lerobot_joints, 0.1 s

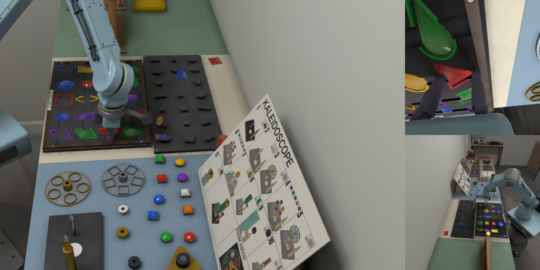R joints 11 41 -51 124 32 50 109, 317 -300 821, -7 6 -100, -58 -81 0, 44. Torso joints 443. Base. Camera -188 -1061 1672, 56 48 -68, 71 -70 8
{"j1.pos": 10.9, "j2.pos": 40.8, "j3.pos": -50.6, "j4.pos": 124.1, "j5.pos": 32.3, "j6.pos": 49.7, "j7.pos": 109.4, "grip.pos": 61, "t1.pos": 443.4, "forward.pos": 0.0, "left.pos": 0.0, "turn_left.pos": 0.0}

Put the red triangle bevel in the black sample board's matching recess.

{"j1.pos": 9.9, "j2.pos": 39.7, "j3.pos": -51.8, "j4.pos": 123.8, "j5.pos": 30.5, "j6.pos": 51.0, "j7.pos": 110.2, "grip.pos": 61, "t1.pos": 443.4, "forward.pos": 0.0, "left.pos": 0.1, "turn_left.pos": 0.0}
